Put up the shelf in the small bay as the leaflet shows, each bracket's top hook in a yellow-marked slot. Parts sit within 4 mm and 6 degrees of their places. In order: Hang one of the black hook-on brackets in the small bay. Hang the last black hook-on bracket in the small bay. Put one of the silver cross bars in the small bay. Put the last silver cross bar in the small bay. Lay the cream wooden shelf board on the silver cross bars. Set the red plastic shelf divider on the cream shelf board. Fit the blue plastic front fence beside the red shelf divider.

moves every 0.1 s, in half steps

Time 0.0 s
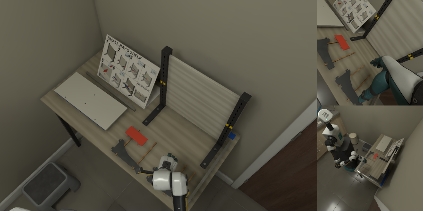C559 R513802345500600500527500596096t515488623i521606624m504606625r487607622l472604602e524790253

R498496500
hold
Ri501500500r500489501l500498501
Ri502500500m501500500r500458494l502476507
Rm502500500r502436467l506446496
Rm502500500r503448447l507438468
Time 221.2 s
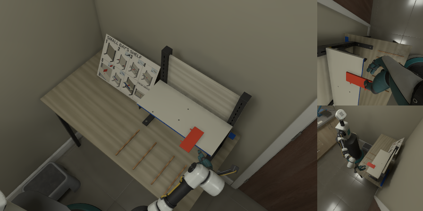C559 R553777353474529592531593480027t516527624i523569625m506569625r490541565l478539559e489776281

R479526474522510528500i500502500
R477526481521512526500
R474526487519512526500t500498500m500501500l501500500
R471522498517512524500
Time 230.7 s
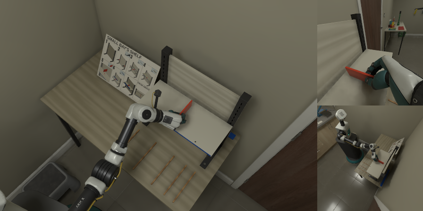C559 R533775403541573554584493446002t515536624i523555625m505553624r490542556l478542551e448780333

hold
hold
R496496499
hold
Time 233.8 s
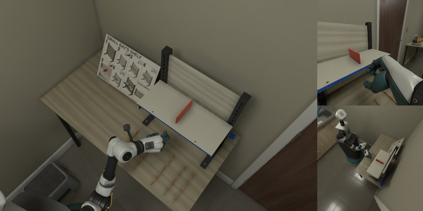C559 R507787381532568566593465491024t515527625i524567625m506566626r490540566l478539559e436822307

R428596455492448471500
R426596453490446469500
R426596455490448471500
R424598453490448471500
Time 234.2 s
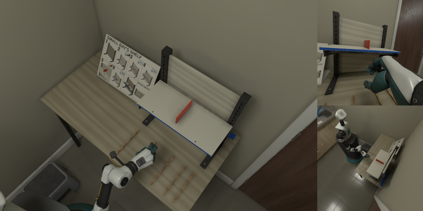C559 R492807372521567571581447526024t515527625i524567625m506566626r490540566l478539559e429837276

R426594453491448473500
R428592453491450473500
R438582457493456477500
R451566464496466480500
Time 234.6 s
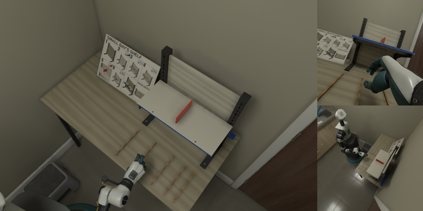C559 R478825362510568572556436553024t515527625i524567625m506566626r490540566l478539559e426837248

R471542477497478488500
R487518492
Rm500501500
R498498502500500500500
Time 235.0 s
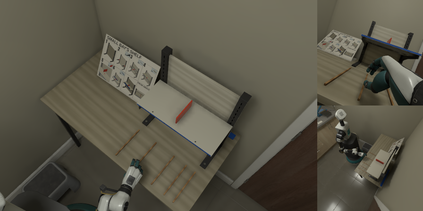C559 R474831360506569572548434559025t515527625i524567625m506566626r490540566l478539559e427835241

hold
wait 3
R498498502
R499500504
hold
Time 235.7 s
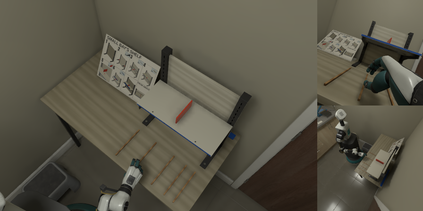C559 R474831360506569572548434558025t515527625i524567625m506567626r490540566l478539559e427835242

hold
hold
Rt504502500i501504501
Rt527515497i502523501m500512503r500499505l501500501
Rt546534485i503551492m500545502r499509535l500501516
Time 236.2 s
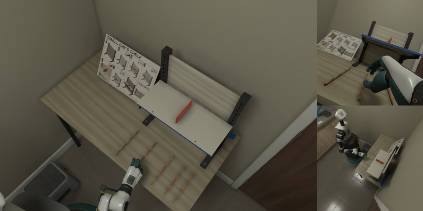C559 R474831360506569572548434558025t518528625i524569626m506567626r490540566l478539560e426836242

Rt546551468i502561479m499564493r494551554l492522541
Rt522558457i501552472m498570475r493595533l481563537
Rt497548462i500530478m498544475r494596498l480580510
Rt488528476i500512489m499521483r497559477l488558490
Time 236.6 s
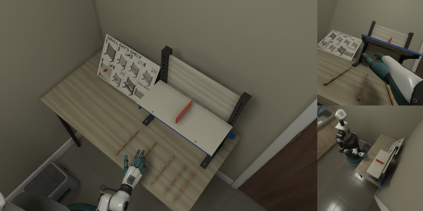C559 R474831360506569572548434558038t570584589i527636605m505640615r484607621l466577605e426836242

Rt491509493i499499501m500504495l497523488
Rt498494505i493476519m499481513r500497501l501503498
Rt495479513i490446529m499428518r502452519l502482510
Rt484465513i492419522m501400486r505411499l511440507
